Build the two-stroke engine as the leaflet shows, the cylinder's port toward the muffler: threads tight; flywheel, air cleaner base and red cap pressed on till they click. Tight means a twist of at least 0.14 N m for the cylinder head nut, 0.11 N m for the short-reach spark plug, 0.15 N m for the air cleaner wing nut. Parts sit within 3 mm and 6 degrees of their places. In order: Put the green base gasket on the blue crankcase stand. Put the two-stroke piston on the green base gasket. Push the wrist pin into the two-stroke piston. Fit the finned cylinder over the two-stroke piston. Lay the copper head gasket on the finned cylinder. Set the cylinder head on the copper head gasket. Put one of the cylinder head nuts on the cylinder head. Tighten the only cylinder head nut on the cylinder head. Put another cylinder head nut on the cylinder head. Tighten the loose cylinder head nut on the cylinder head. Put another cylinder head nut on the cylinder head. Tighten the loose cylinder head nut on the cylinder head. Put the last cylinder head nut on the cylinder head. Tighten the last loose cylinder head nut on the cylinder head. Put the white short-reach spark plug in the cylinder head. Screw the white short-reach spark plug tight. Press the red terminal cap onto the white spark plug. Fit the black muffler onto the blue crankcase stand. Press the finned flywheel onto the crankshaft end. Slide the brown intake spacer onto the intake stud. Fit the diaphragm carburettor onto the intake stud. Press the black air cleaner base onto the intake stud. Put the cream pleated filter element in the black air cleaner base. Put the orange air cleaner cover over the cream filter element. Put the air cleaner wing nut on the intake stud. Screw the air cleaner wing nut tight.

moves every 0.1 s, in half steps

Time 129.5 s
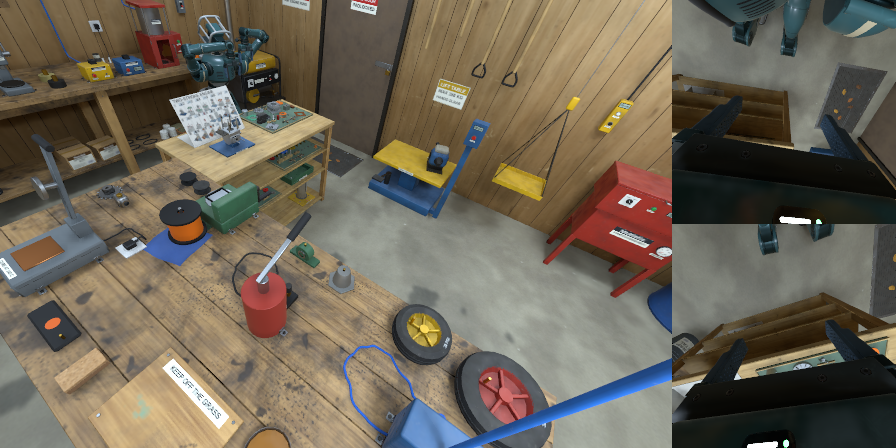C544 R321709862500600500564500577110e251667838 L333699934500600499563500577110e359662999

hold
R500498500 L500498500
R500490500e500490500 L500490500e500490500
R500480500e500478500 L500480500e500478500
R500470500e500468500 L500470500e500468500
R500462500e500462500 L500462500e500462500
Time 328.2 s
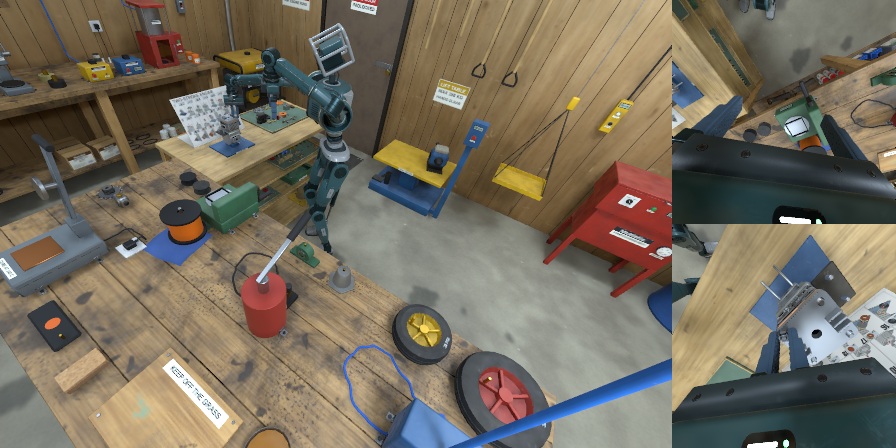C544 R370710680500600500403500475014e419665736 L449641557500600500525500403110e514620544

R500500500501612498500
R500500500501614498500
R500500500500614500500
R500500500500614500500
R500500500500614500500e499510496
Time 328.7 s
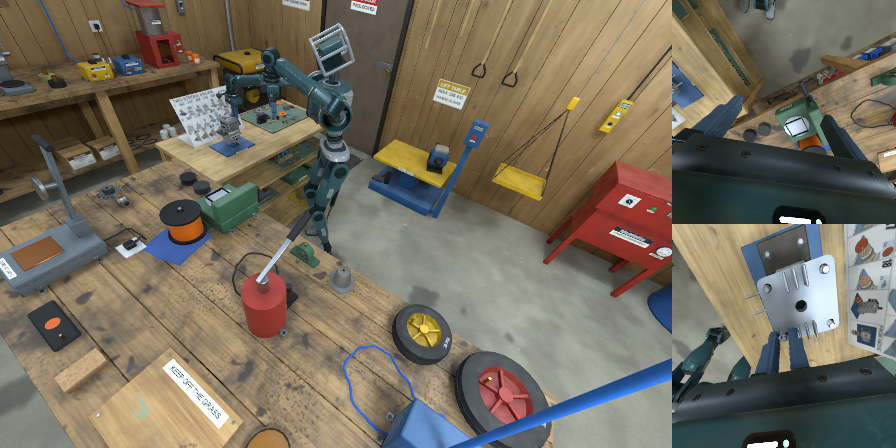C544 R370710680500600500430500572014e419666735 L449641557500600500525500403110e514620544

R500500500500612500500
R500500500500612500500
R500500500500614500500
R500500500500614500500
R500500500500614500500
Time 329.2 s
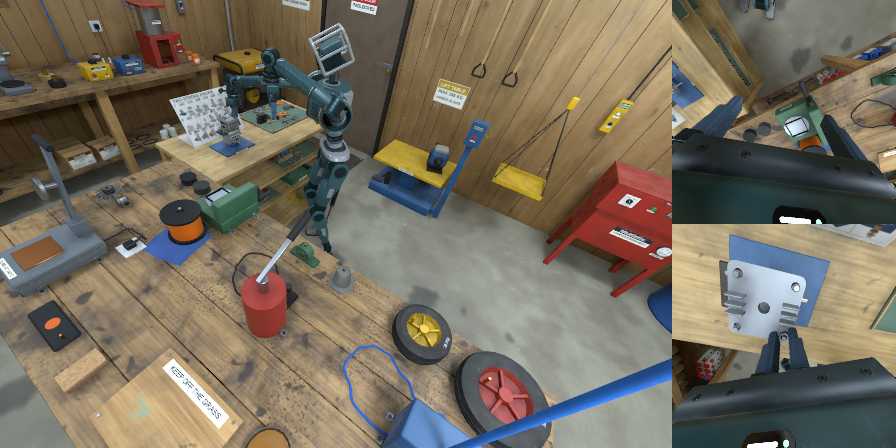C544 R370710680500600500528500596014e420668735 L449641557500600500525500403110e514620543

R500500500500614500500
R500500500500614500500
R500500500500612500500
R500500500500610500500
R500500500498600499500
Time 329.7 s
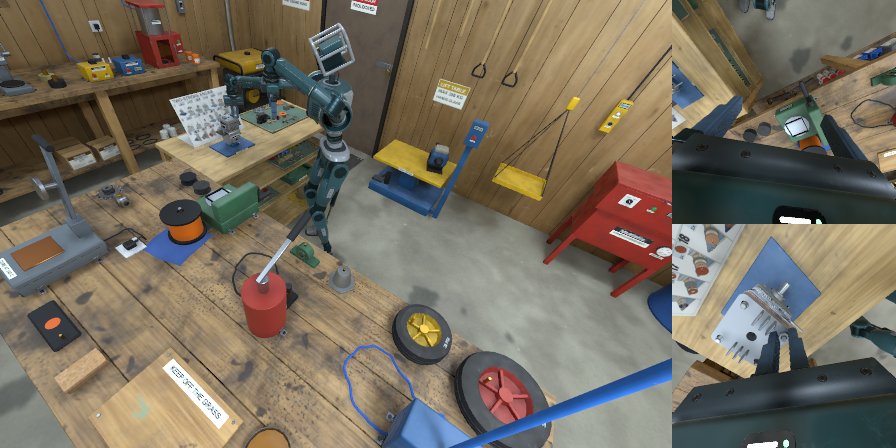C544 R370710680500600500597500525014e420670734 L449641557500600500525500403110e514620543

R500500500498586499500
R500500500500568500500e500512494
R500500500500550500500
R500500500500536500500
R500500500500526500500
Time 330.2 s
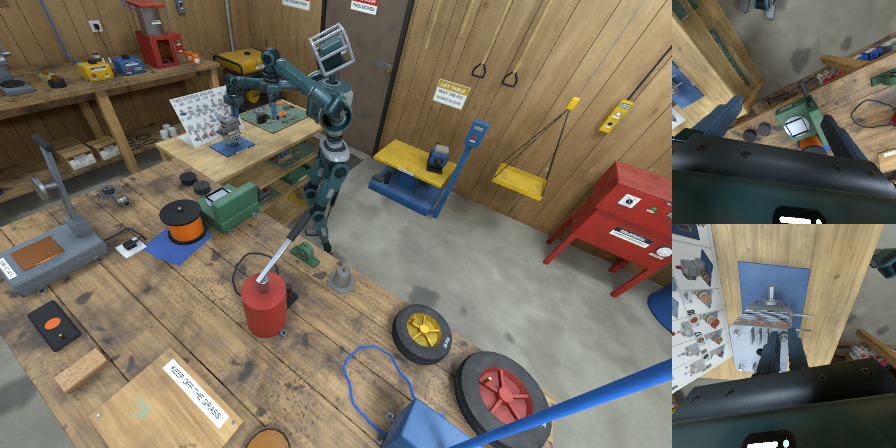C544 R370710680500600500595500468012e420673734 L449641557500600500525500403110e514620543

R500500500500514500500
hold
hold
R500500500500502500510
R500500500500502500506
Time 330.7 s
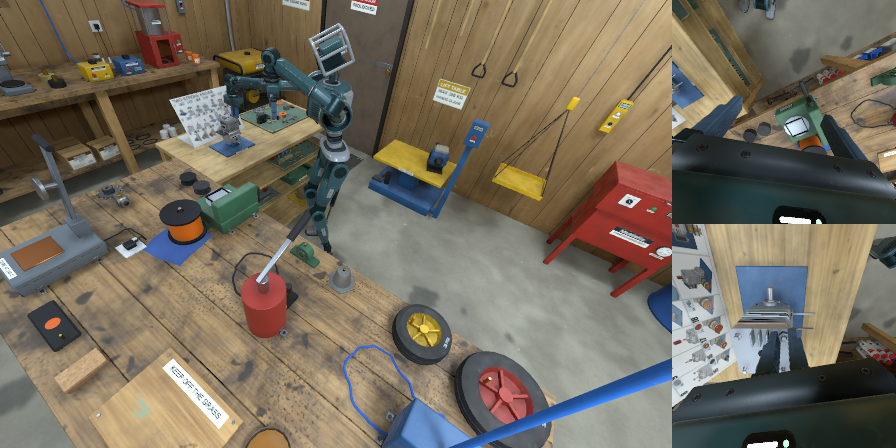C544 R370710680500600500593500462017e420673734 L449641557500600500525500403110e514620543

hold
R496500501500500500500
hold
hold
R498478499
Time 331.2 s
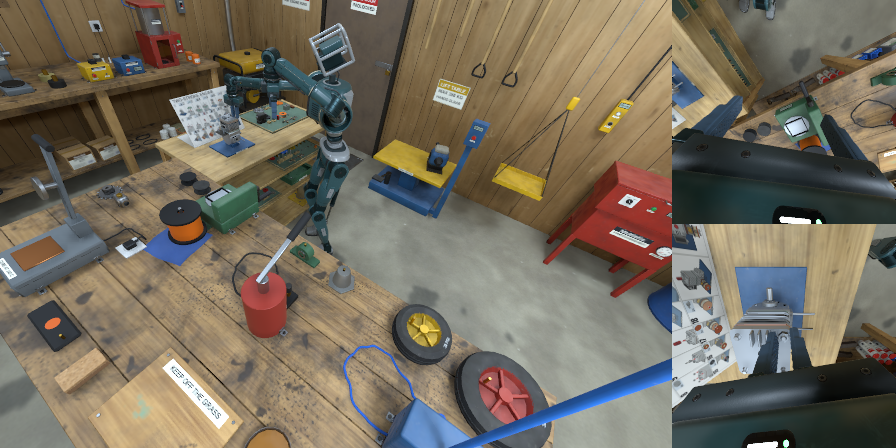C544 R370710680501600500592499462018e420673733 L449641557500600500525500403110e514620544

R499458502
R509458519499494502500
R520472542499486502500e508486549
R532492571500474500500e520482584
R540506594501464498507e533478607
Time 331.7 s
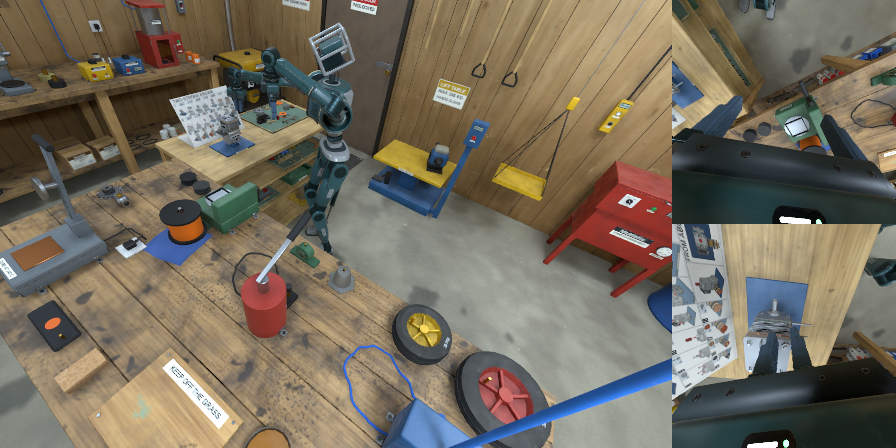C544 R375703691500600500597500475018e422668743 L449641557500600500525500403110e514620543

R544520608501452498500e544496608
R542528614500442500500e555508605
R540534613500434500500
R539536611501430498500
R537540608501426498500
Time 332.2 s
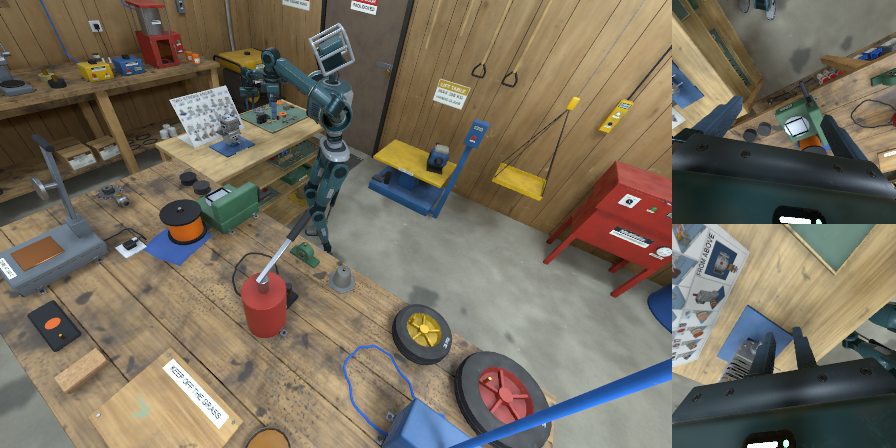C544 R386711721500600500595500532025e437669771 L449641557500600500525500403110e514620543

R535542608500422500500
R537542604500420500500
R535542601500420500500
R534544599500420500500
R535544597500420500500
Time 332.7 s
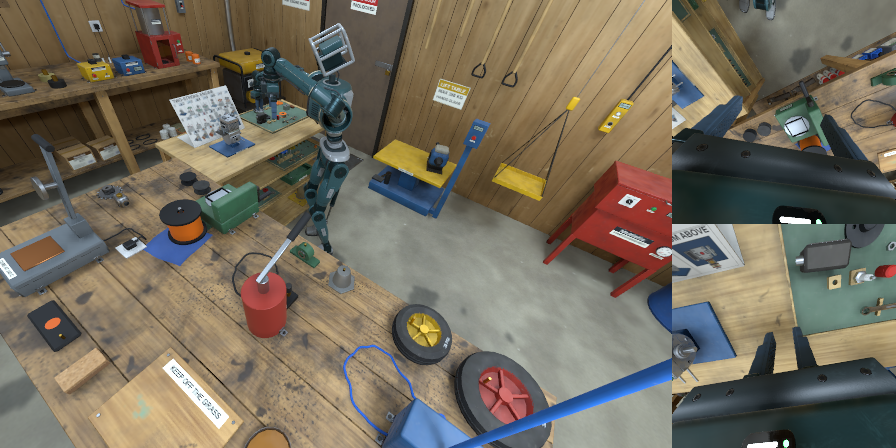C544 R395723749500600500548500588025e457667788 L449641557500600500525500403110e514620543

R535542597500420500500
R536542597500420500500
R538544600499420502500
R542544601499422502500
R545542602502424501500
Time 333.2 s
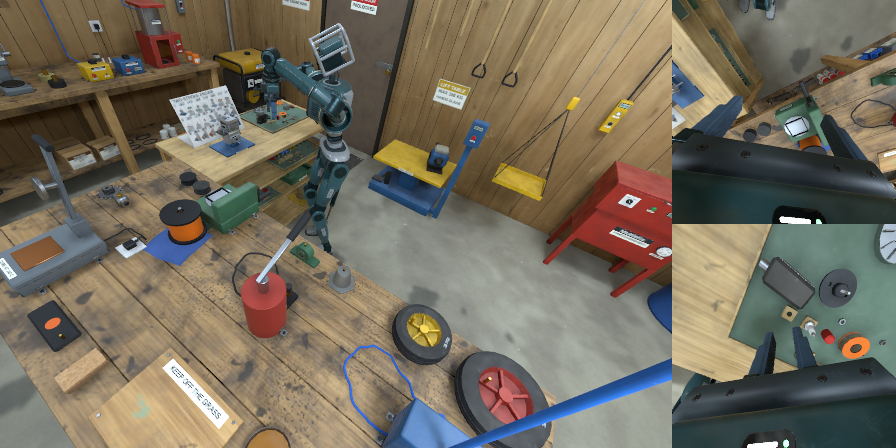C544 R406734776500600500477500597025e474660795 L449641557500600500525500403110e514620543

R547542603502424501500
R551540604499428502500
R556538603499434502500
R562534603500442500500e541480504
R566528598502450501500e537484503
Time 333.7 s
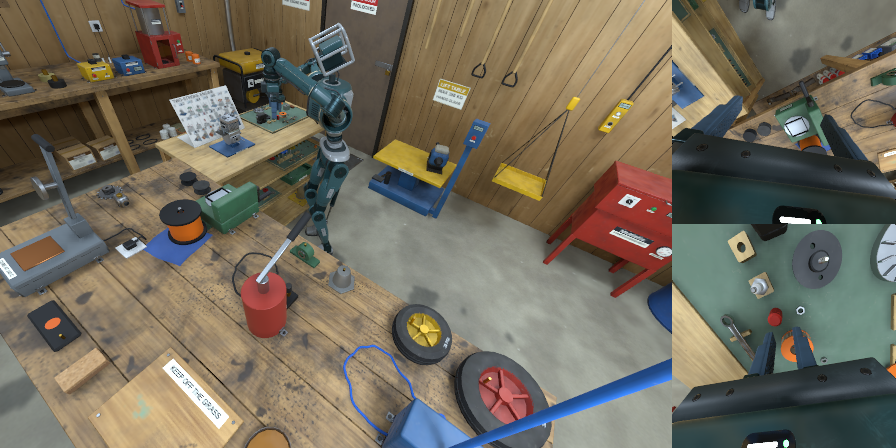C544 R421744804500600500426500567025e485653797 L449641557500600500525500403110e514620543

R565520587502462501500e535488503
R565514575500476500500e529486501
R552510554500488500500
R539508535
R520506517
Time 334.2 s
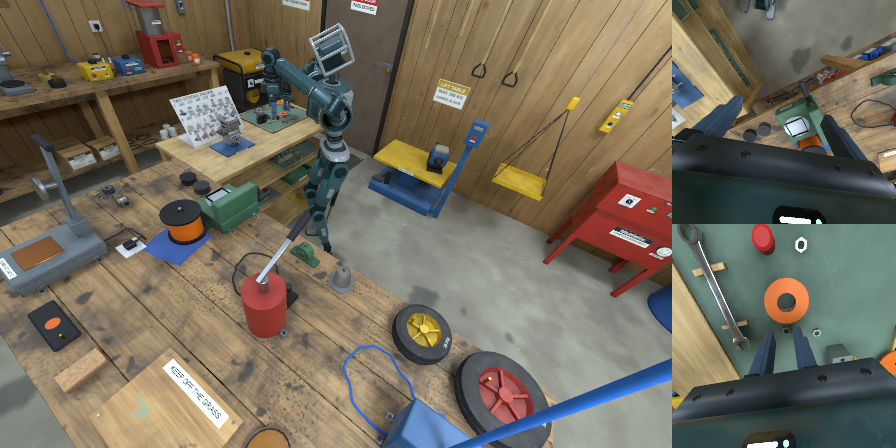C544 R435748819500600500416500555025e492650797 L449641557500600500525500403110e514620544

R506502506500500500500
hold
hold
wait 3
R502506507501500498500
R504512514503500499500
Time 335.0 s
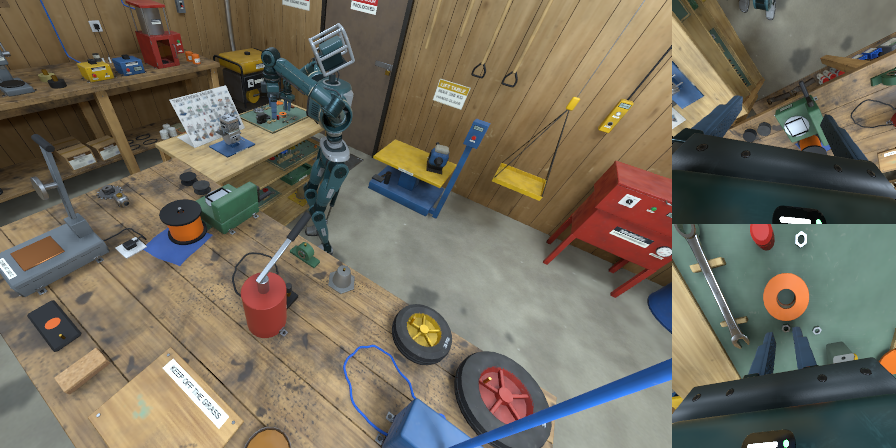C544 R435748820500600500416500555025e492650797 L449641557500600500525500403110e514620544

R503524511
R501532504
R500538500
R500536500
R502526501
